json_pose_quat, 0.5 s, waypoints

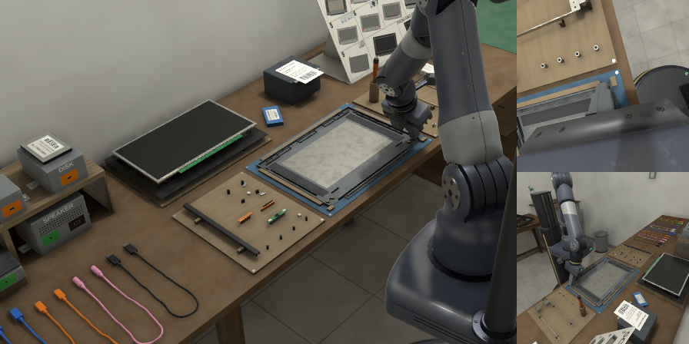R 345 -322 824, -6 -42 -90, -99 16 0, 0. Camera -264 1010 1816, 51 -61 -60, -80 -60 -7
{"arm": {"position": [0.345, -0.322, 0.824], "rotation": [0.165, 0.634, -0.742, 0.144], "gripper": 0.000}}

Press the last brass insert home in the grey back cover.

{"arm": {"position": [0.344, -0.321, 0.828], "rotation": [0.162, 0.635, -0.742, 0.142], "gripper": 0.001}}
